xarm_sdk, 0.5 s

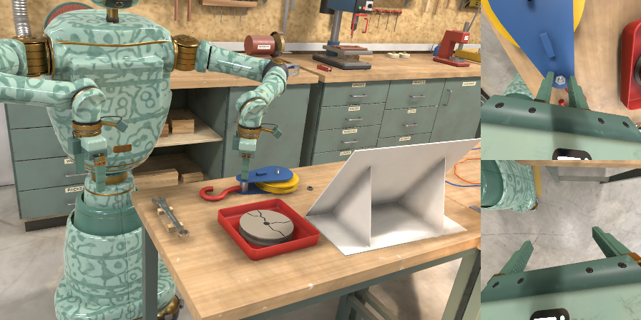R 410 -167 109, 0 0 -100, 99 16 0, 110. L 453 278 62, 0 0 -100, 81 -58 0, 27. Base. Camera 1438 -412 622, -76 52 -40, 53 84 8
right.set_servo_cartesian([409.7, -166.7, 109.2, 179.9, 0.1, 99.0])
right.set_gripper_position(850)
left.set_servo_cartesian([453.4, 278.4, 61.7, -179.9, 0.0, 54.2])
left.set_gripper_position(211)
base.move(0.0, 0.0, 0.0)

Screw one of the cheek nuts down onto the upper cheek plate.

left.set_servo_cartesian([453.6, 278.5, 62.3, -179.9, 0.1, 36.0])
left.set_gripper_position(2)
